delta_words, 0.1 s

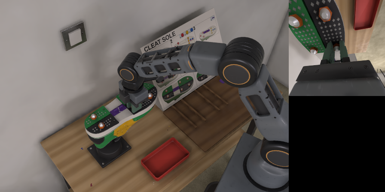R -45 892 703, 0 100 -1, 63 -1 -77, 18. Camera 1118, -1 77 64, 100 1 0

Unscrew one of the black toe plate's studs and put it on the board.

R left 1 tipaway 1 ccw 26 close 18
